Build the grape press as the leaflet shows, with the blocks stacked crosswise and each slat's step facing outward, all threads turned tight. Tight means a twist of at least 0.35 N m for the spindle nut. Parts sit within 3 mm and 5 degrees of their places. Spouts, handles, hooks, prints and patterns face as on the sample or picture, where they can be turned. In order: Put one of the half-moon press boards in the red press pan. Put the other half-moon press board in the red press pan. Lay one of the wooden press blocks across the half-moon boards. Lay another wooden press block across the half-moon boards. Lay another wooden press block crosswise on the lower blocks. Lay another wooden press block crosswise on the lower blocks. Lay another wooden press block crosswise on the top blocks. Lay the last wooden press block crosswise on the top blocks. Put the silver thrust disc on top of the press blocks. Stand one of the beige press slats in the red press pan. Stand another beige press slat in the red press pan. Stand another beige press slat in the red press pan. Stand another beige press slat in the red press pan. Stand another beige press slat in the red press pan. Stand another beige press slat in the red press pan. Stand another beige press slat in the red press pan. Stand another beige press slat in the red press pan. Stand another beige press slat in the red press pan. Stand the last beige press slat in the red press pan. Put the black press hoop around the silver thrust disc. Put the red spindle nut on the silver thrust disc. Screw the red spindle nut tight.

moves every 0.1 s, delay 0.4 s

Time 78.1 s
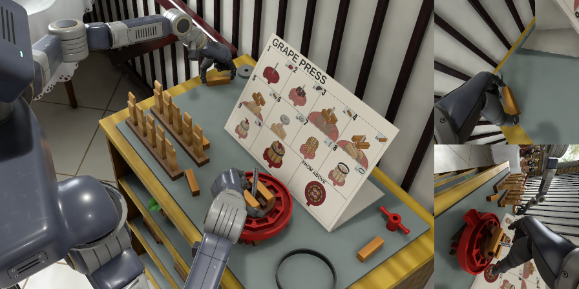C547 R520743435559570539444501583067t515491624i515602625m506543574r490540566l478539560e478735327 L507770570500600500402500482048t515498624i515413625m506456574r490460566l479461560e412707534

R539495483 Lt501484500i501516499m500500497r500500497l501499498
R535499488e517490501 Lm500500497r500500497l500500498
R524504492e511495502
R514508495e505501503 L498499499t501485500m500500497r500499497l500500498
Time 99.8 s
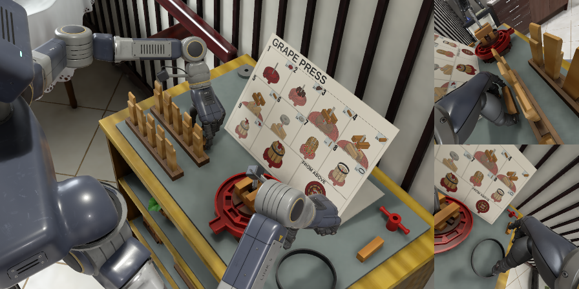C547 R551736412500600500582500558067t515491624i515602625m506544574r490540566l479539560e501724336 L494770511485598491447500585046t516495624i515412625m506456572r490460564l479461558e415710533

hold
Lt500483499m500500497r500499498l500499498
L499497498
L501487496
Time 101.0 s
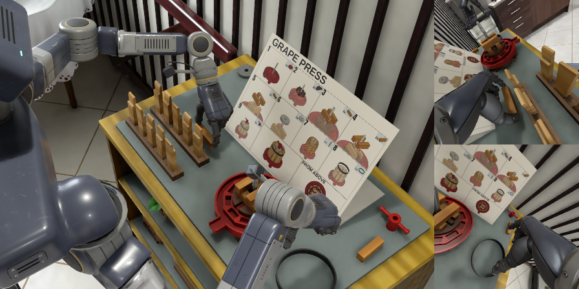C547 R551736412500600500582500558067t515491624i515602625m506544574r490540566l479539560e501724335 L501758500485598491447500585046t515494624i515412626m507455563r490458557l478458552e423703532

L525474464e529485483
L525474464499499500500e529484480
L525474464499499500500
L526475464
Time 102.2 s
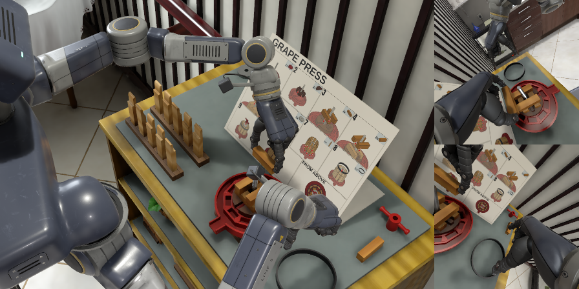C547 R552736412499600500582500558067t515491624i515602625m506544574r490540566l479539560e501724336 L533731455485598490444500583046t515494624i515412626m507455563r490458556l478458551e456688507

hold
hold
hold
L496504499500498500500
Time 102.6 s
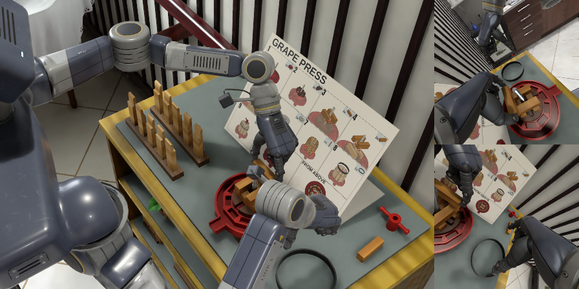C547 R551736412499600500582501558067t515491624i515602625m506544574r490540566l479539560e501724336 L532737453486598490444500583046t515494624i515412626m507455563r490458556l478458551e455691508

L494508498501497500500
L495509499501498499500
L497507500500499499500t502484499r500499500
hold
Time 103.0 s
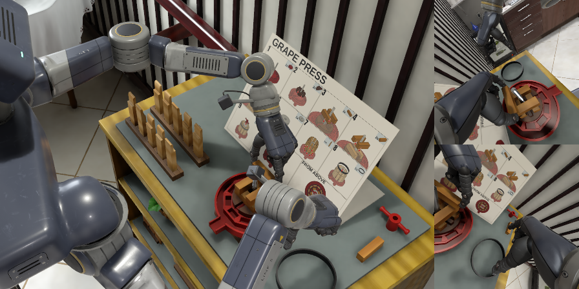C547 R552736412499600500582500558067t515491624i515602625m506544574r490540566l479539560e501724336 L532738453486598490444500583046t515494624i515412626m507455563r490458556l478458551e455691508

L498502500
hold
hold
L498501500t500492500i500508500
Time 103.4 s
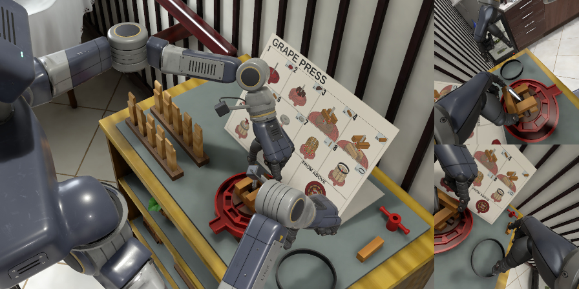C547 R551736412500600500582500558067t515491624i515602625m506544574r490540566l479539560e501724336 L531741452487599490442500581046t515494624i515412626m507455563r490457556l478458551e453693509

L498500500t499500500i500500501
Lt500501500i500498500
Lt500503500i500498500
Lt500503500i500497500
L498499500t500508500i500493500m500501503r500501502l500501501
Lt500509500i500493500m500500506r500500504l501503503
Lt500506500m500500506r500502506l500501504
Lm500500506r500501503l500501503
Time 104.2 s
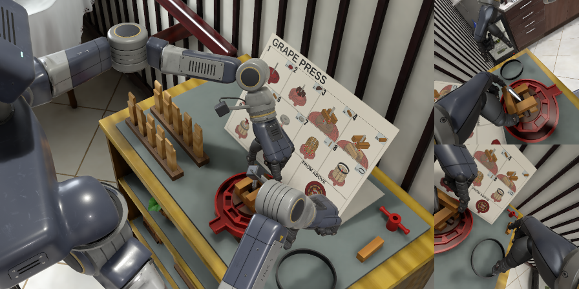C547 R552736412499600500582501558067t515491624i515602625m506544574r490540566l479539560e501724336 L531741452486599490442500581050t516497624i515409626m507455563r490457556l478458551e453693509

Lm500501505r500500502l500499504
Lm500501504r500500502l501501504
Ll501501504
Lr500500502
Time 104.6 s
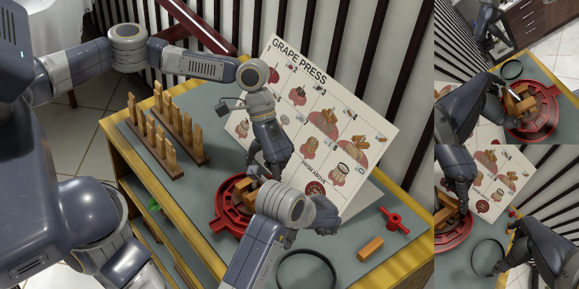C547 R551736412499600500582500558067t515491624i515602625m506544574r490540566l479539560e501724336 L531741452486599490442500581062t515506624i515401626m507456568r490458560l478460554e453693509

Lr500500502
R502499502 L498494500
R510498504498500498500 L498486500r500501501
R519502506495499496500 L496481507500498500500r500501501
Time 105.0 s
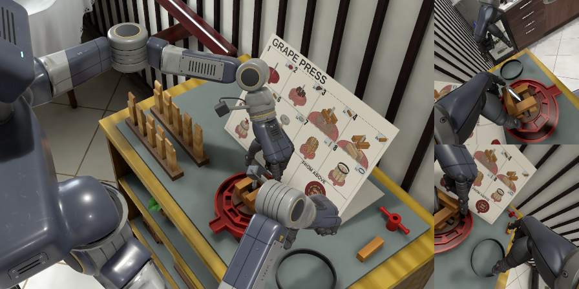C547 R552736412499600500582500558067t515491624i515602625m506544574r490540566l479539560e501724336 L531741452486599490442500581062t515506624i515401626m507457574r490459564l479461559e453693509

R527511509491499493500 L493483519499494501500e489489514
R532518512489499491500 L487490530498489502500
R532520513487499490500 L482496538497485503500
R531521512487499489500e516491518 L478501540496483503500
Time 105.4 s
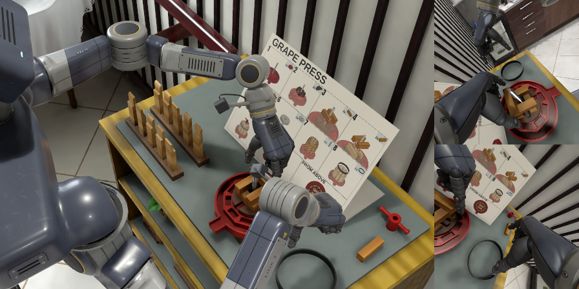C547 R556736413502600496581500558067t515491624i515602625m506544574r490540566l479539560e504722337 L531736453486599490441500581062t515506624i515401626m507457574r490459566l479461560e453690510

R531521511487499489500 L477502539496482503500
R531522510487499489500 L478503537497482503500e466500524
R531523510487498489500 L479503536496482503500e465500521
R529523509488498490500 L479503535496482502500e463501519
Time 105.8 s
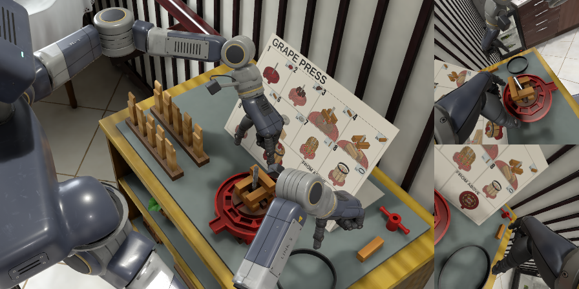C547 R570744417513597481581501559067t515491624i515602625m506544574r490540566l479539560e509720343 L525734466485598485428500569062t515506624i515401626m507457574r490460566l479461560e445689519

R526522508490499491500 L479503535496482502500e464501516
R520520507493499493500 L479503535496483502500e465502513
R512517505496500496500 L480503534496483502500e467503510
R506512502498500498500 L481503533495482501500e468504508
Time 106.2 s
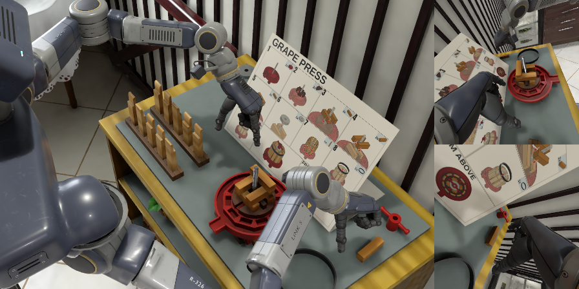C547 R586755421529587461579501561067t515491624i515602625m506544574r490540566l479539560e516716354 L516735484488596474410500544062t515506624i515401626m507457574r490460566l479461560e425690533

L482503533495482501500e469503506
L484503534496482500500e472502504
R499499500501500499500 L488503534496482500500e473500503
L491504535495482500500
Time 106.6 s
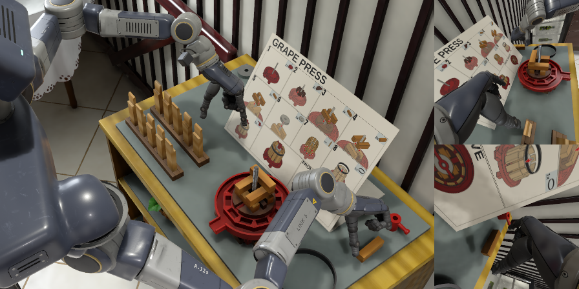C547 R593762423535582454579501561067t515491624i515602625m506544574r490540566l479539560e518717360 L508737499494593465402500518062t515506624i515401626m507457574r490460566l479461560e409691538

R499499499 L494503536496482500500
L498503536496482499500
L501503535496482499500e493500500
L504503534496482499500e498499500
